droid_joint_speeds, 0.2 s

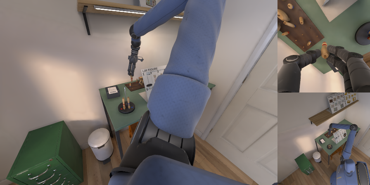R joints 15 140 -45 103 -43 42 1, 404 -869 203, 17 3 -99, -11 99 1, 13, tips 0 -18 175, 15 18 177, -15 18 178. Torso joints 581. Base. Head -72 32. Camera 80 -94 518, 26 -80 -53, -95 -31 0

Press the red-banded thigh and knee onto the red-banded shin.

[0.28, 0.20, 0.18, 0.52, -0.14, -0.12, 0.48, 1.00, 0.000, 0.000, 0.000, 0.000, 0.000, 0.000, 0.000, 0.000, 0.000, 0.000, 0.000, 0.000, 0.00, 0.00, 0.00]
